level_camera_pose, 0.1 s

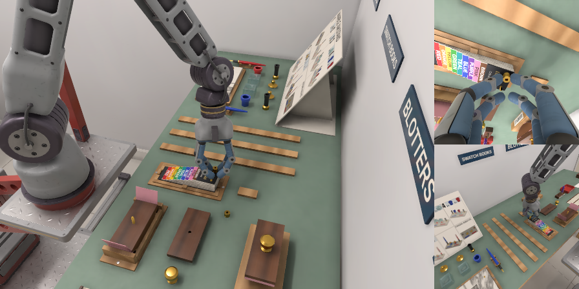R -4 587 591, 3 96 -27, 100 -1 8, 10, tips 19 -13 147, 18 14 147, -18 10 146, -18 -11 146. Base. Camera 1498, 0 65 76, 100 0 0
R499647398503596473600499508010t500500500i500500500m500500500r500500500 B500500500

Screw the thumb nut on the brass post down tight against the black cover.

R497647398491596475593500464000t500512494i500483492m500487493r500513493
